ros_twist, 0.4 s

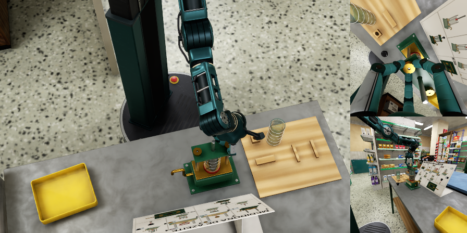R 413 -375 220, 0 0 -100, -45 -89 0, 20, tips 0 -18 152, 16 9 151, -15 9 151. Base. Camera 599 -1050 1668, -23 42 -88, 90 42 -4

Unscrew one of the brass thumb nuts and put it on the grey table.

twist: {linear: {x: 0.000, y: 0.002, z: 0.000}, angular: {x: 0.00, y: -0.01, z: 0.21}}
gripper: {position: 0.005}
thumb: {thumb_x: 0.000, thumb_y: 0.000, thumb_z: 0.000}
index: {index_x: 0.000, index_y: 0.000, index_z: 0.000}
middle: {middle_x: 0.000, middle_y: 0.000, middle_z: 0.000}
cmd_vel: {linear: {x: 0.000, y: 0.000}, angular: {z: 0.000}}
